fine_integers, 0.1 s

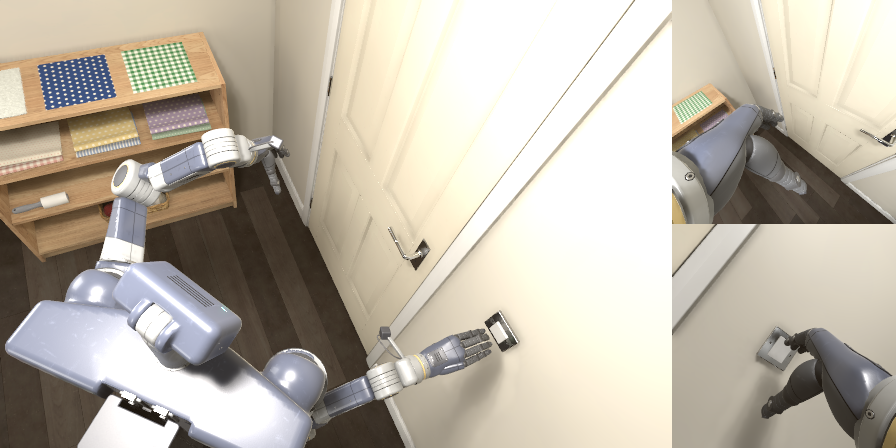R 358 -554 1170, 55 -59 -60, 40 -44 80, 96, tips 15 -12 123, 21 106 124, 4 106 125, -13 107 122, -28 104 102. L 533 25 1325, 8 -46 -88, -96 -27 5, 96, tips 15 12 123, 21 -106 124, 4 -106 125, -13 -107 122, -28 -104 102. Camera -106 -236 2247, 52 7 -85, 36 -92 13
35843,-55373,117025,20867,8168,4122,9600,1496,-1208,12305,2111,10569,12423,395,10636,12531,-1255,10674,12161,-2816,10439,10221,53331,2460,132484,22140,-16565,5034,9600,1500,1195,12310,2112,-10563,12425,399,-10616,12531,-1257,-10692,12153,-2816,-10435,10223

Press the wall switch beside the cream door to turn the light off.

37777,-57516,116781,20821,7982,4061,9600,1492,-1200,12307,2113,10562,12425,393,10631,12533,-1256,10666,12164,-2816,10434,10224,53304,2401,132497,22138,-16573,5052,9600,1499,1195,12310,2112,-10563,12425,399,-10616,12531,-1257,-10692,12153,-2816,-10435,10223
